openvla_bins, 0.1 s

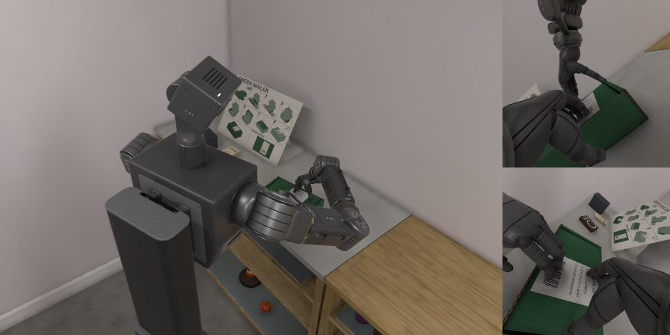R 196 107 1494, 0 87 50, -49 -44 75, 81, tips 12 -11 103, 18 88 105, 3 92 105, -10 90 102, -24 88 86. L 121 159 1466, 35 52 78, -57 78 -26, 57, tips 12 -5 104, 18 -73 106, 3 -74 105, -11 -74 102, -23 -76 91. Base. Camera 1053, 0 -81 -59

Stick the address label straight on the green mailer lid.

122 132 124 128 128 128 255 128 128 128 128 128 128 128 128 128 128 128 128 128 128 128 128 128 128 128 128 128 179 128 128 128 128 128 128 128 128 128 128 128 128 128 128 128 128 128 128
